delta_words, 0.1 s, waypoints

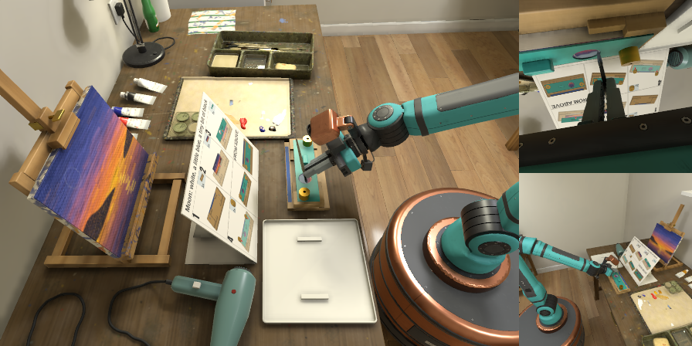R 99 682 549, -85 49 -22, 25 0 -97, 6. Base. Camera 763, -3 78 62, 100 4 0

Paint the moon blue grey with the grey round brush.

R left 1 down 1 away 5 tipaway 0 close 6 B501499500
